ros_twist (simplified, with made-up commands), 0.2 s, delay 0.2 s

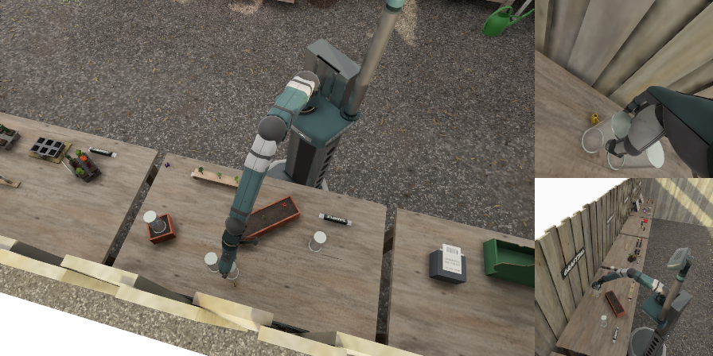R 720 306 125, 0 0 -100, 91 40 0, 35, tips 15 13 124, 16 81 126, 7 43 75. Base. Camera 783 569 1376, -31 -33 -89, -76 65 2

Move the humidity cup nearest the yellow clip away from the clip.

twist: {linear: {x: 0.000, y: 0.000, z: 0.000}, angular: {x: 0.00, y: 0.00, z: 0.00}}
gripper: {position: 0.016}
thumb: {thumb_x: -0.001, thumb_y: 0.015, thumb_z: 0.000}
index: {index_x: -0.002, index_y: -0.009, index_z: -0.005}
middle: {middle_x: 0.000, middle_y: 0.000, middle_z: -0.007}
cmd_vel: {linear: {x: 0.000, y: 0.000}, angular: {z: 0.00}}
